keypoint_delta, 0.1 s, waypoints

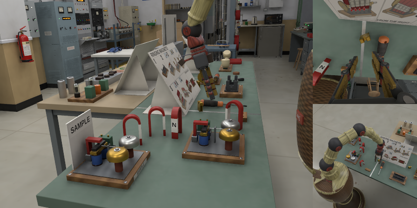R 219 320 1115, 29 95 -8, 18 3 98, 43. Base. Camera 400, -1 31 95, 100 5 0

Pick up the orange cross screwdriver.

R497518559508498502512494502 B500500500
